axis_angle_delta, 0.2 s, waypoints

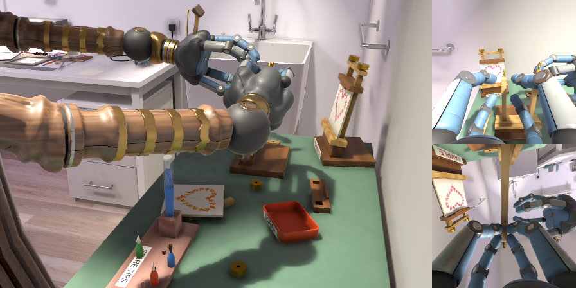R 577 194 1035, 13 99 0, -57 8 82, 16, tips 0 -17 178, 18 2 178, 1 19 178, -17 0 177. L 538 303 1037, 98 -15 -16, 0 -72 70, 49, tips 0 35 179, 35 0 179, 1 -34 179, -34 0 179. Camera 555 -733 1283, -8 92 -39, 100 9 1

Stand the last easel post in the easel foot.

right position: -0.1 0.0 -0.6; rotation: -0.87 0.44 0.21 0.3; gripper: 0.1; thumb: 0.1 2.4 -1.6; index: -3.6 -0.6 -2.6; middle: -0.3 -3.5 -2.5; ring: 3.2 0.3 -2.2
left position: 0.0 0.0 0.0; rotation: 0.96 -0.23 -0.15 0.1; gripper: 4.9; thumb: 0.0 0.0 -0.1; index: 0.0 0.0 -0.1; middle: 0.0 0.0 0.0; ring: 0.0 0.0 0.0
